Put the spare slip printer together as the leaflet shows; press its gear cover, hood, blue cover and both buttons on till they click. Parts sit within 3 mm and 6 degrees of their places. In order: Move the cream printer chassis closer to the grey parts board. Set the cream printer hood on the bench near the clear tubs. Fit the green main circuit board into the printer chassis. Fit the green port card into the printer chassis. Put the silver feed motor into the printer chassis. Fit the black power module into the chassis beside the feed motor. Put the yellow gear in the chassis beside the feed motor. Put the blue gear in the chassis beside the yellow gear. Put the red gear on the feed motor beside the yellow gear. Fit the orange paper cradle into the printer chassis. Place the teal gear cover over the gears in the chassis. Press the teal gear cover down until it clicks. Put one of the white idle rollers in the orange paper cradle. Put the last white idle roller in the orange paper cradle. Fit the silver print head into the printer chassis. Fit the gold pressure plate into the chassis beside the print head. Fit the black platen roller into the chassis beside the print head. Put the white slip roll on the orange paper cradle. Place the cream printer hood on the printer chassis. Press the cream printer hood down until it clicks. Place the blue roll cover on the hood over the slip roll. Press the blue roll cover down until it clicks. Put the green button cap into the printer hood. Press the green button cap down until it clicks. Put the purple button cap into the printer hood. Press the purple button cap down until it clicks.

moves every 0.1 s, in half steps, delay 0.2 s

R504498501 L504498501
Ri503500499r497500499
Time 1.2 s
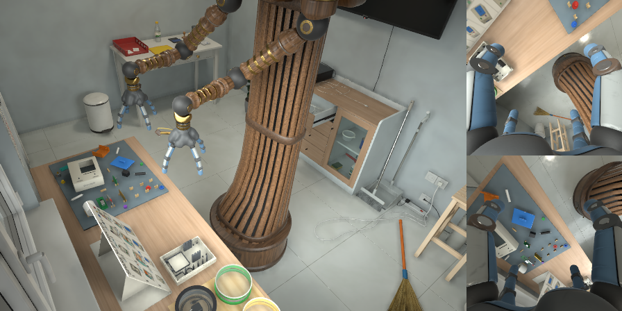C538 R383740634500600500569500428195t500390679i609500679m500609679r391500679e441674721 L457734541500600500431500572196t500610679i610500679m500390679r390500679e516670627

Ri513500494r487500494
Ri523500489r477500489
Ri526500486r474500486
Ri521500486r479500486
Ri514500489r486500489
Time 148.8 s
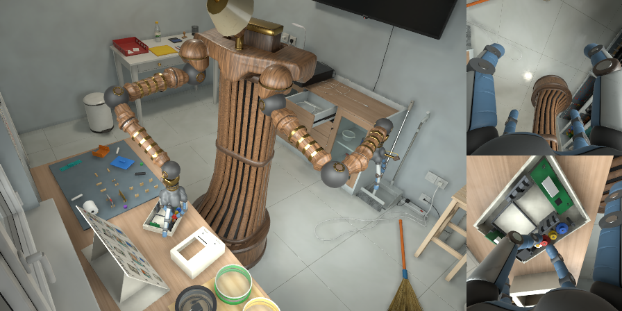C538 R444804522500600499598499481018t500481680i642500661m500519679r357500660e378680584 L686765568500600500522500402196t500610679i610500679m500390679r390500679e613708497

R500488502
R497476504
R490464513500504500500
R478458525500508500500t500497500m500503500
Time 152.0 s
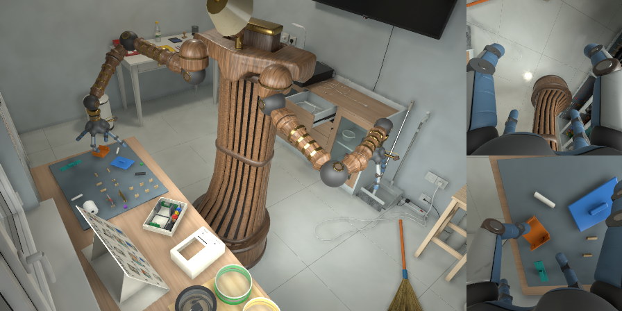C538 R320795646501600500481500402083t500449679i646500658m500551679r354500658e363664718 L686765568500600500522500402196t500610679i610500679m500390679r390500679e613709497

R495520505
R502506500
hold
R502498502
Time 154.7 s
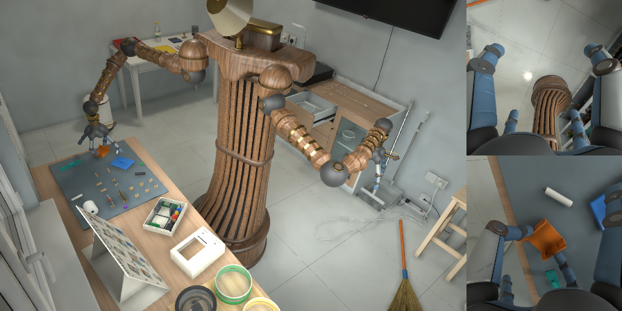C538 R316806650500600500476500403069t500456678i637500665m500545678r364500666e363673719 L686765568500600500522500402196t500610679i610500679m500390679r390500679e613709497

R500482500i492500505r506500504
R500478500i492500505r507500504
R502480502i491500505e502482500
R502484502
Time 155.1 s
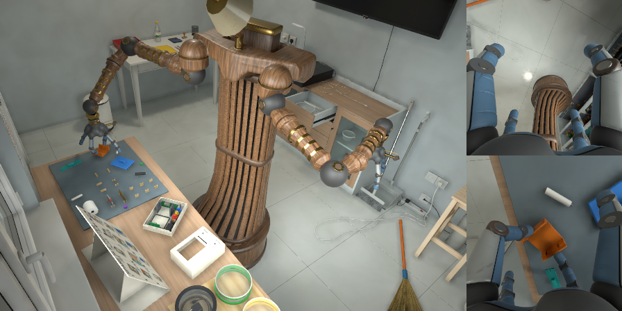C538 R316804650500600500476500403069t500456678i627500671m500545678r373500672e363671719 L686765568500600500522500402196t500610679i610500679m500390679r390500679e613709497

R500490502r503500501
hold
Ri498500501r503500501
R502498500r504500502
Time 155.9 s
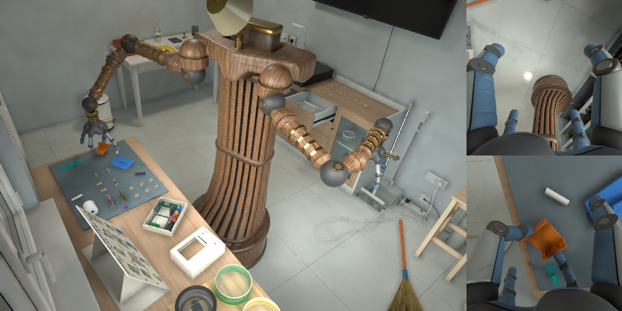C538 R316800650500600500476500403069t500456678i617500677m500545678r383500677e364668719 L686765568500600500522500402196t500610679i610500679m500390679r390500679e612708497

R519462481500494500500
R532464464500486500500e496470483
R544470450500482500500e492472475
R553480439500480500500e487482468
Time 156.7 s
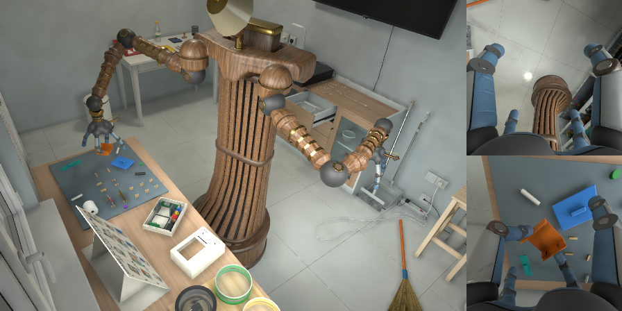C538 R331790633499600500497500400069t500456678i617500677m500545678r384500677e362659713 L686765568500600500522500402196t500610679i610500679m500390679r390500679e612709497

R556500435498478500500
R558498436500478500500
R558498434500476498500e478506444
R556500433498476498500e479508438
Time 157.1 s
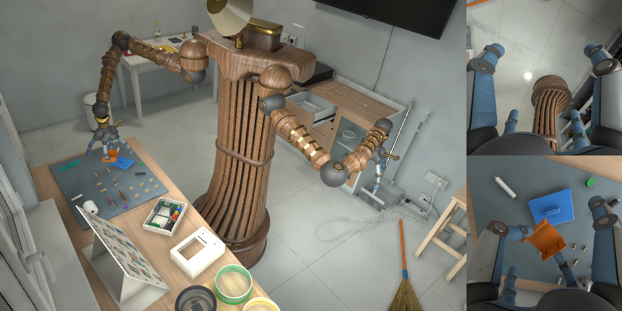C538 R343790618499600500514500401069t500456678i617500677m500545678r384500677e357659703 L686765568500600500522500402196t500610679i610500679m500390679r390500679e613709497

R558500436498476500500e481510437
R558498436500478500500e481510435
R558498436500478500500e484510433
R556498435498476500500e486512429
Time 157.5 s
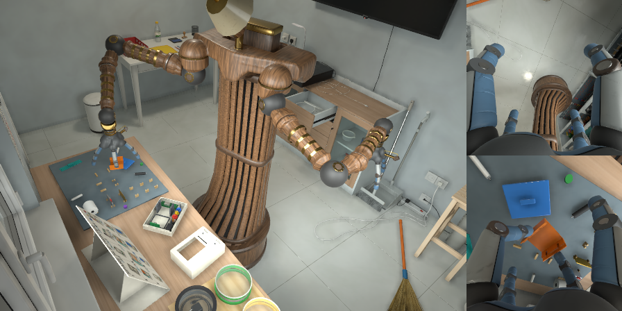C538 R356790602500600500533500405069t500456678i617500677m500545678r384500677e352661690 L686765568500600500522500402196t500610679i610500679m500390679r390500679e613709497

R556498435498476500500e488512430
R556498435498476500500e491512426
R558500438500476500500
R556498435500478500500
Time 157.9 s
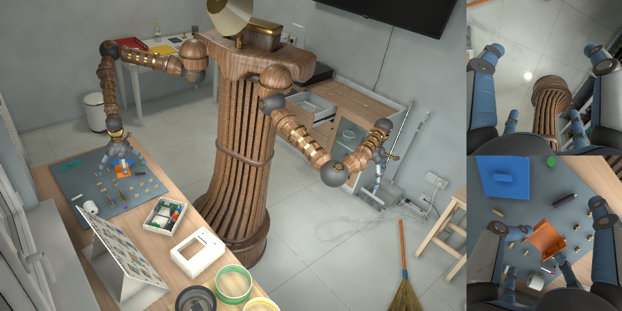C538 R369790587500600500549500413069t500456678i617500677m500545678r384500677e349662675 L686765568500600500522500402196t500610679i610500679m500390679r390500679e613708497

R556498435498478500500e499514421
R556500437498476500500e504512418
R556500435498476500500e506514418
R556498435500478500500
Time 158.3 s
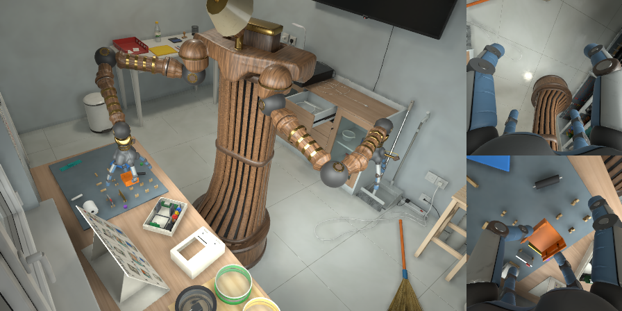C538 R381790572500600500564500423069t500456678i617500677m500545678r384500677e348665658 L686765568500600500522500402196t500610679i610500679m500390679r390500679e613709497

R556498437500478500500
R556498437498476500500e516516421
R558498436498476500500e520510418
R556500435498478500500e524514419
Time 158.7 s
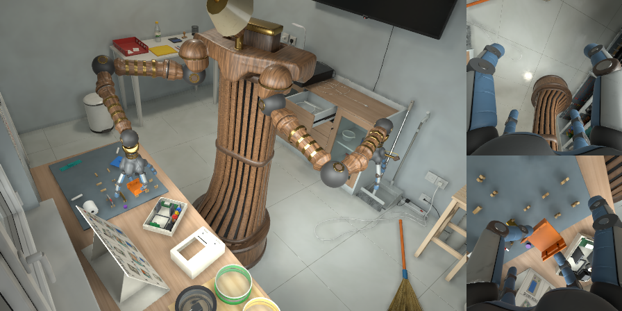C538 R394790557499600500577500436069t500456678i617500677m500545678r384500677e350669639 L686765568500600500522500402196t500610679i610500679m500390679r390500679e613709497

R556500437498476500500e525518425
R556498437498476500500e529516423
R556496435498478500500e534516422
R556498435500478500500i499500500m501489496r501500500e535514426
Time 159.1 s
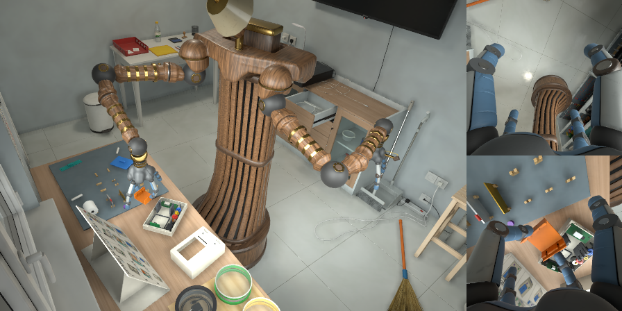C538 R407790542500600500588500452069t500456678i617500677m500545678r384500677e354671622 L686765568500600500522500402196t500610679i610500679m500390679r390500679e613709497

R556500437500476500500e539516427
R551502443498478500500e538520435
R546506450498482500500e534520444
R534516462498486500500e531522454
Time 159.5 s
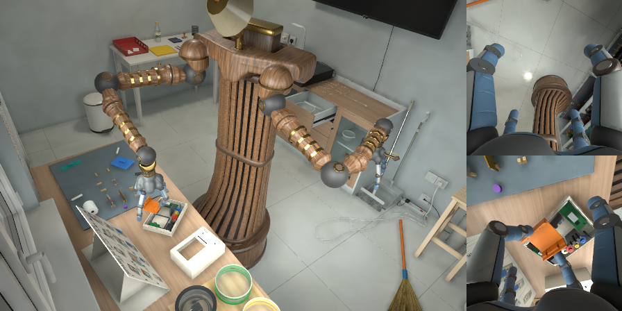C538 R419790527500600500595500468069t500456679i616500677m501545678r385500677e362674605 L686765568500600500522500402196t500610679i610500679m500390679r390500679e613709497

R522522477498490500500
R509520491
R502516498
R500510502
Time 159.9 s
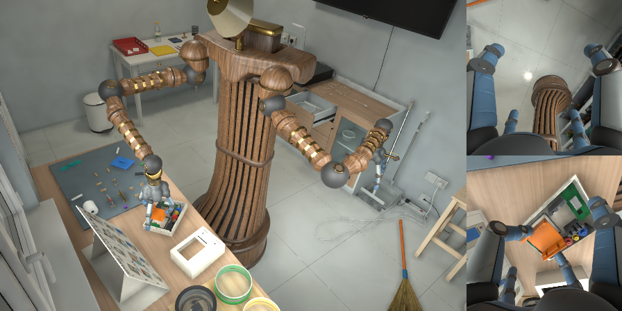C538 R426794519500600500597500478069t500456679i616500677m501545678r385500677e369679595 L686765568500600500522500402196t500610679i610500679m500390679r390500679e613709497

hold
R499500504
hold
hold
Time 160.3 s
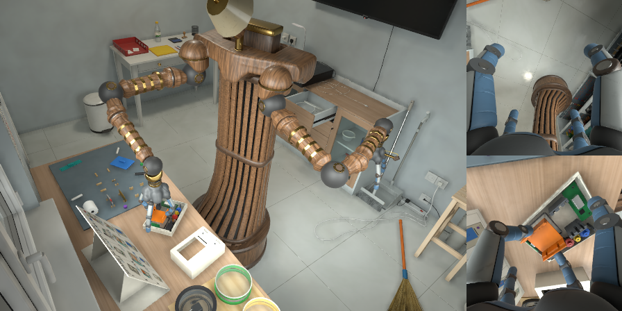C538 R426796519500600499597500477069t500456679i616500677m501545678r385500677e369681595 L686765568500600500522500402196t500610679i610500679m500390679r390500679e613709497

hold
R500500502m499489497
R500506502500502500500
R500510502
R500514502
R500520502
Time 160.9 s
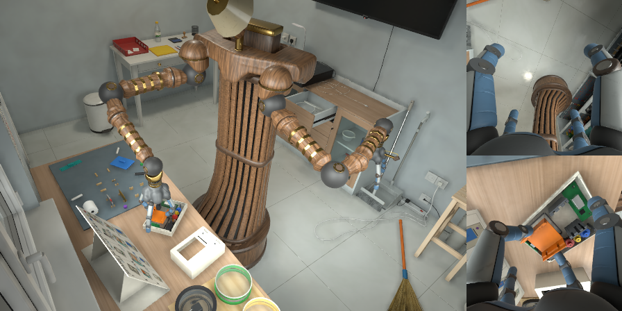C538 R426797519500600500597500477069t500456679i616500677m501545678r385500677e369682594 L686765568500600500522500402196t500610679i610500679m500390679r390500679e613709497

R500524502
R499522504
R499516504498500502500e507506491
R500508502
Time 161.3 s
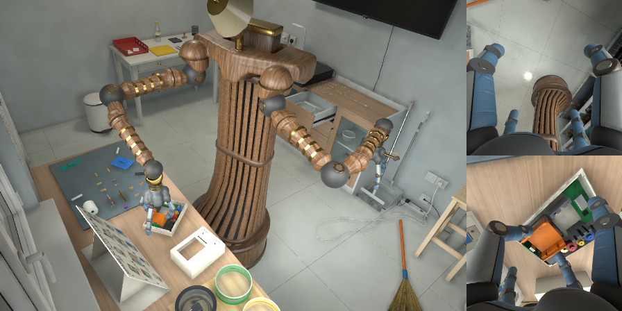C538 R426802518500600500597500477069t500456679i616500677m500545678r385500677e369685594 L686765568500600500522500402196t500610679i610500679m500390679r390500679e613709497

R500502502
hold
hold
R500498502500500498500
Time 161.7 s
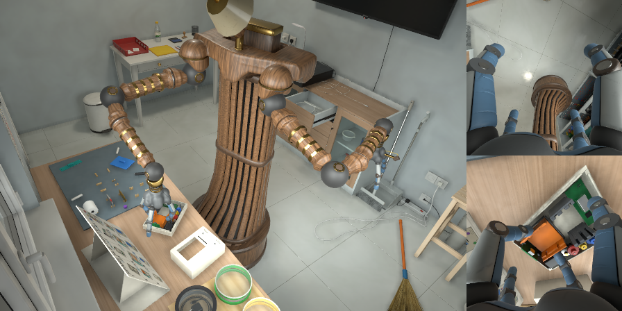C538 R426804519499600499597501477069t500456679i616500677m500545678r385500677e370686593 L686765568499600500522500402196t500610679i610500679m500390679r390500679e613709497

R500500502
R499502504502500498500
R499502504t500506498m500492498
Rt500502499m500497499
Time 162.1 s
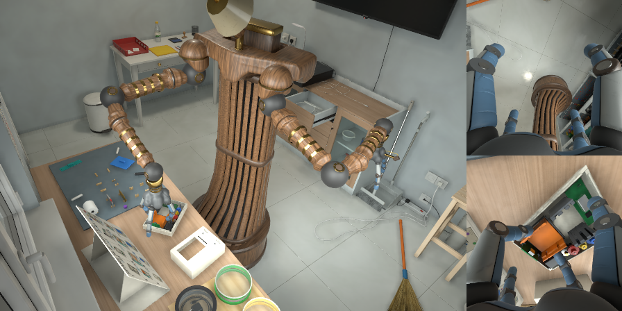C538 R426804518500600499597500477069t500456679i616500677m500545678r385500677e370686593 L686765568500600500522500402196t500610679i610500679m500390679r390500679e613708497

Rt500499500m500501500
Rt500499500m500501500
Rt500498500m500502500
Rt500498500m500502500
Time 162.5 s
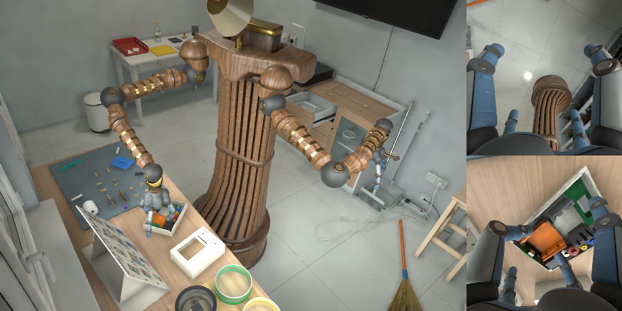C538 R426805519500600500597500477071t500455679i616500677m500546679r385500677e370687593 L686765568500600500522500402196t500610679i610500679m500390679r390500679e613708497

Rt500497500i507500497r493500497
R500498502i517500491r483500491
R500496502i517500490r483500491
R500488502i512500492r487500492
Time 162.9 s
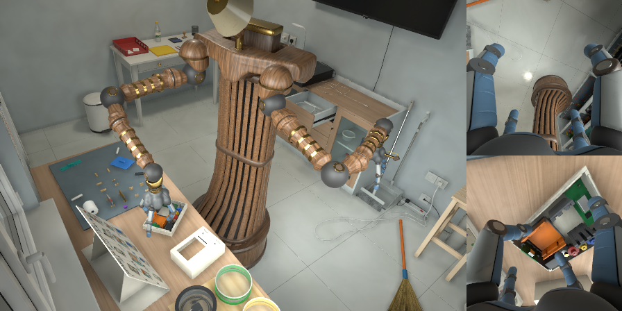C538 R426805519500600500597500477076t500453679i617500676m500548679r384500677e370687593 L686765568500600500522500402196t500610679i610500679m500390679r390500679e613708497

R495476505i508500494r492500494
R480470515498506500500i509500494r491500493
R459470528498516500500t500502500i511500491m500497500r488500491e473476534
R432476549500528500500t500508500m500492500e461474557
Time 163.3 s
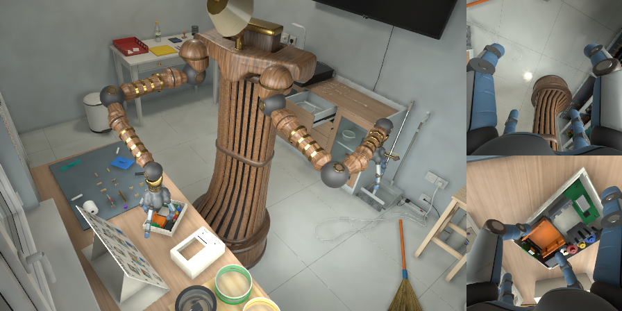C538 R425802519500600500597500476077t500451679i636500665m500548679r365500666e368684596 L686765568500600500522500402196t500610679i610500679m500390679r390500679e613708497

R410484566500538500500t500511500m500488500e452480578
R397490572500542498500t500511500m500488500e450482590
R394494573502542498500t500505500m500496500e456486591
R394496573502542500500t500504499i504500496m500494498r502500501e463486590
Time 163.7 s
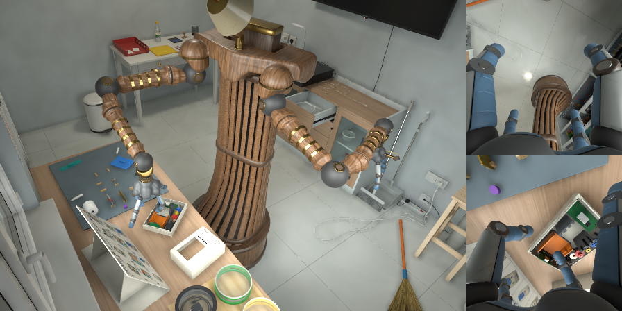C538 R411797529500600499590500457064t500459679i641500662m500542679r355500658e360679608 L686765568499600500522500402196t500610679i610500679m500390679r390500679e613708497

R396502574500542500500t500501500i506500495m500498500r500500499e469492590
R396498574500542500500t500504500i506500495m500496500r499500499e472490593
R396498576502542500500e477492592
R394498573502542500500t500502500i502500498m500497499r500500501e484490583
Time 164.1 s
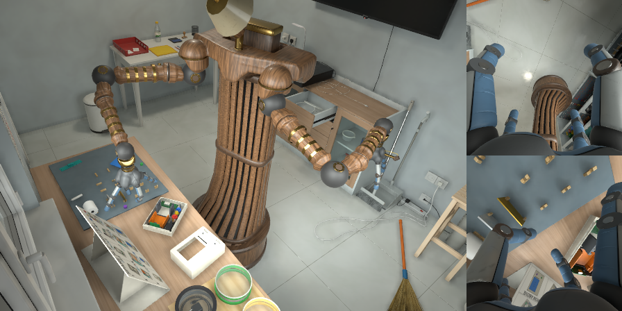C538 R388797545500600499571499430049t500465678i641500662m500534678r356500659e351676630 L686765568500600500522500402196t500610679i610500679m500390679r390500679e613709497

R394502573500542500500t500504498i498500502m500492497r505500505e488496583
R394500573500542502500t500501500i500500499m500499500r501500500e492494582
R394498573500544502500t500503499i499500501m500496499r501500501e496496572
R396500574500544500500t500505498i495500504m500494497r503500503e498502568
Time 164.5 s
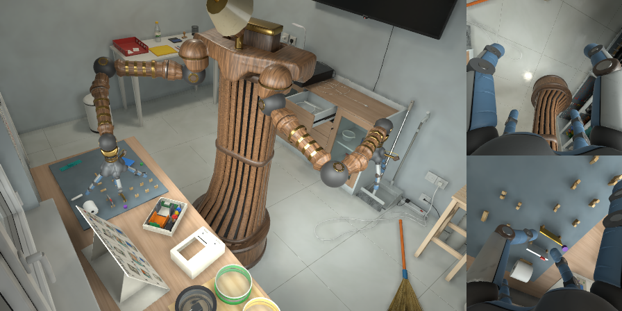C538 R364797561501600500545499410042t500469678i645500659m500530678r355500658e347674651 L686765568499600500522500402196t500610679i610500679m500390679r390500679e613708498

R394498573500542500500t500499501i501500499m500501501r496500497e501500563
R396500574502542500500i502500498m500505502e503500559
R396498574502542500500e504506555
R396500574500542502500e504506545
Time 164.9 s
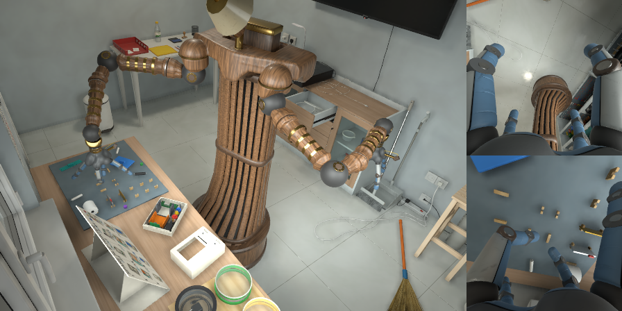C538 R341797578500600499512499401033t500472677i642500661m500525676r358500661e347673668 L686765568499600500522500402196t500610679i610500679m500390679r390500679e613709498

R396500574500542502500i501500499r498500498e504506539
R394500573500542502500e503516533
R397502572500542500500e504520529
R397504572500542500500r497500497e502520516
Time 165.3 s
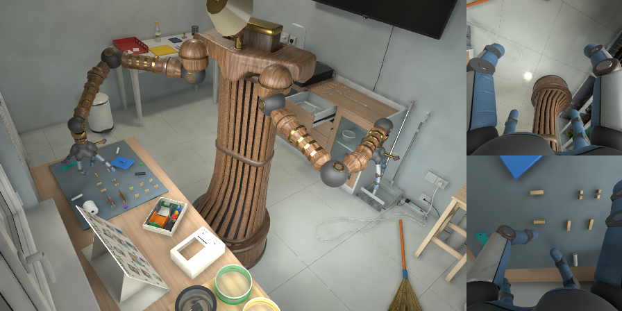C538 R317797594500600500479500402042t500469679i645500658m500531678r356500659e348674679 L686765568500600500522500402196t500610679i610500679m500390679r390500679e613709497

R397508572502542502500r497500497e501524508
R405516567502538502500e500532502
R421522557500532502500e499536496
R450528537500522502500e499532492
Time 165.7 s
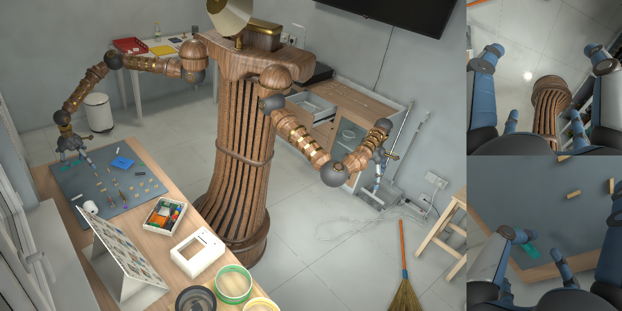C538 R294798610501600500448501415043t500469679i646500658m500531678r356500660e349679684 L686765568500600500522500402196t500610679i610500679m500390679r390500679e613709497

R477528517502510502500
R493518503
hold
hold
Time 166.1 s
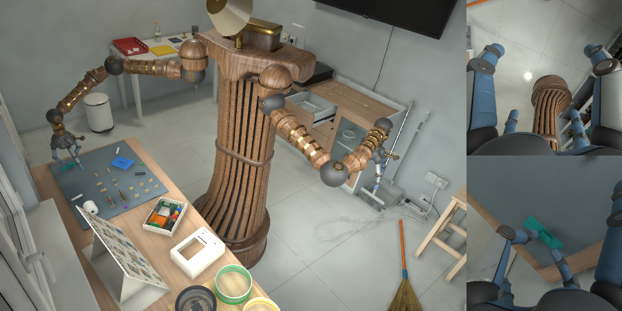C538 R281804619501600500434501425043t500469679i646500658m500531678r356500660e349687683 L686765568500600500522500402196t500610679i610500679m500390679r390500679e613708497

R502498502500500502500
R502498502
hold
hold
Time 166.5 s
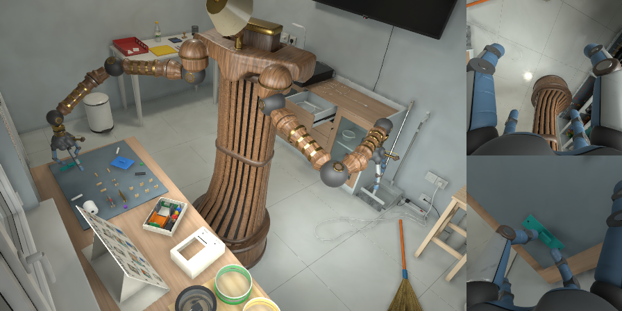C538 R281805619500600500434500425043t500469679i646500658m500531678r356500660e349687683 L686765568500600500522500402196t500610679i610500679m500390679r390500679e613709497

hold
R502498500
R504498499
hold
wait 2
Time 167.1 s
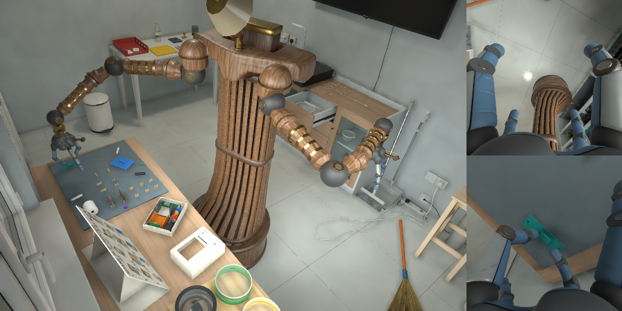C538 R282805619500600500434500425043t500469679i646500658m500531678r356500660e349687683 L686765568500600500522500402196t500610679i610500679m500390679r390500679e613709497

R500514500
R500526500
R502526500
R500518502
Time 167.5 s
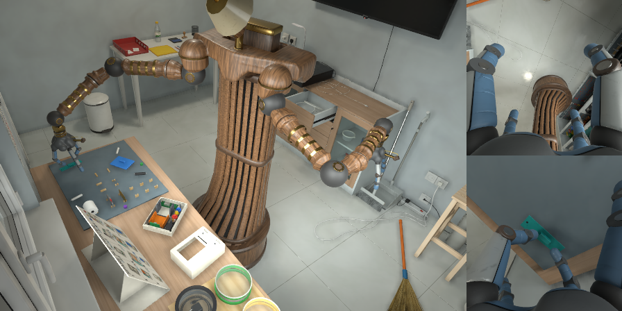C538 R282807618500600500434500425043t500469679i646500657m500531678r356500660e349688683 L686765568500600500522500402196t500610679i610500679m500390679r390500679e613708497

R502510502
hold
Rt500504500m500496500r498500498
hold
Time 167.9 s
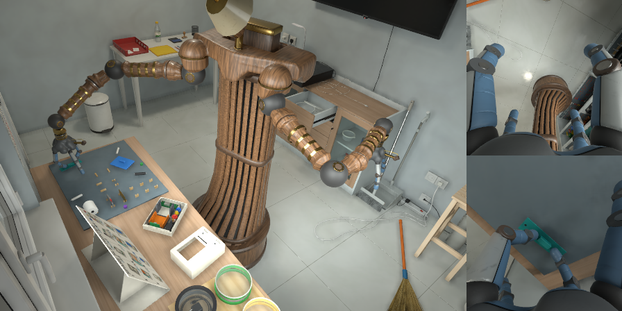C538 R281810619500600500434500425042t500469678i646500657m500531678r356500660e349691682 L686765568500600500522500402196t500610679i610500679m500390679r390500679e613708497

Rt500504500
Rt500504500m500496500
Rt500504500m500496500
Rt500504500m500496500
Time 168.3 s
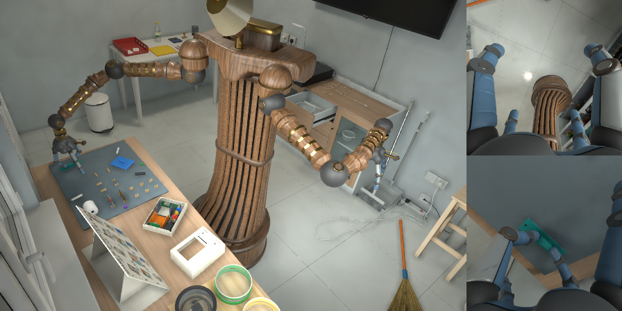C538 R282810619500600500434500425035t500473678i646500657m500528678r358500661e349691682 L686765568500600500522500402196t500610679i610500679m500390679r390500679e613709497

Rt500501500m500499500
Rt500503498i497500503m500495497r498500498
Rt500505497i492500506m500492496r503500503
Rr507500505
Rt500506498i492500506m500492497r508500506
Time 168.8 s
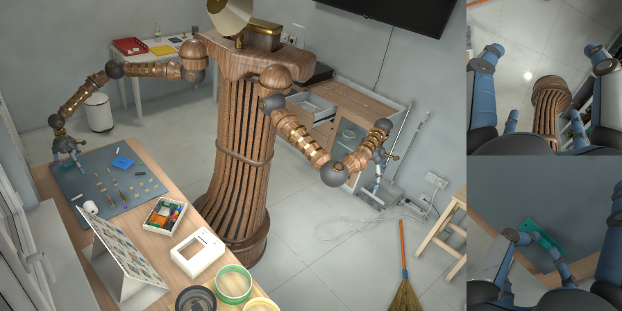C538 R282810619500600500434500425031t500475679i645500658m500526679r358500661e349691682 L686765568500600500522500402196t500610679i610500679m500390679r390500679e613709497

Ri492500506r508500506
R502498500i492500505r508500505
R502494500i492500505m500492496r508500505
R500486502i492500505
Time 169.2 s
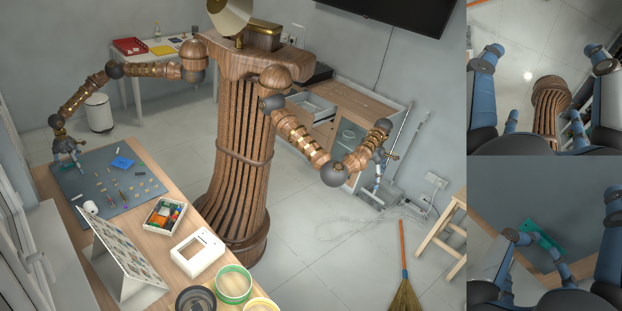C538 R282810619500600500434500425030t500476679i635500666m500525678r366500668e349691682 L686765568500600500522500402196t500610679i610500679m500390679r390500679e613709497

R500478502t500505497i492500505r506500503e500480500
R502476502i492500504r506500503
R502480502i492500504r505500503
R502486500i493500504r505500502
